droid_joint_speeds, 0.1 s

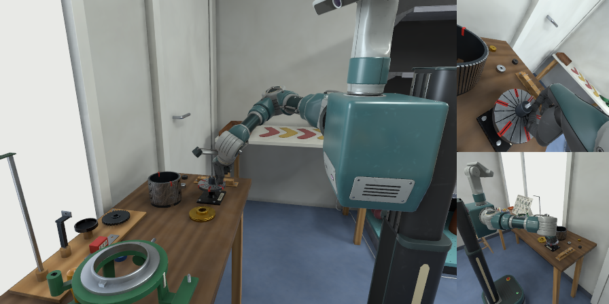R joints 96 63 -119 127 -133 102 -43, 432 -311 57, 4 -10 -99, 36 -93 11, 0, tips 18 39 106, 19 53 108, 7 44 66, -10 41 59, -22 41 54. Torso joints 647. Base. Camera 236 613 469, 16 -94 -29, -99 -17 0

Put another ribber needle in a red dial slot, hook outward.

[-0.02, -0.01, -0.01, 0.00, -0.02, 0.00, 0.03, 1.00, 0.000, 0.000, 0.000, 0.000, 0.000, 0.000, 0.000, 0.000, 0.000, 0.000, 0.000, 0.000, 0.000, 0.000, 0.000, 0.010, 0.000, 0.000, 0.00]
